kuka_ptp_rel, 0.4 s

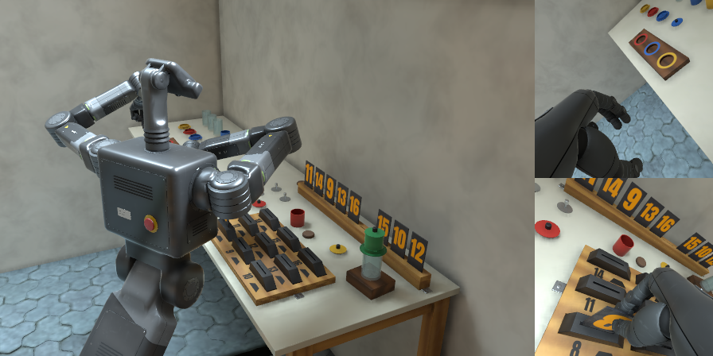R joints 104 -5 -101 114 -99 110 -19, 323 39 129, 2 2 -100, 72 -69 0, 0, tips 15 38 125, 24 50 126, 6 54 124, -10 43 56, -22 42 51. L joints 105 80 -76 108 61 -105 72, 424 500 290, 0 0 -100, -57 -82 0, 49, tips 15 -15 125, 24 -79 126, 6 -78 125, -10 -40 66, -21 -39 60. Torso joints 268. Base. Camera -802 -892 850, 76 51 -40, 56 -83 -1

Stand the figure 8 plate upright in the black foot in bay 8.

R: GRIP(2.1)
R: SET_thumb({thumb_x -3.8, thumb_y -14.5, thumb_z 4.2})
R: SET_index({index_x -0.2, index_y 4.1, index_z 2.1})
R: SET_middle({middle_x 0.5, middle_y 6.6, middle_z 2.1})
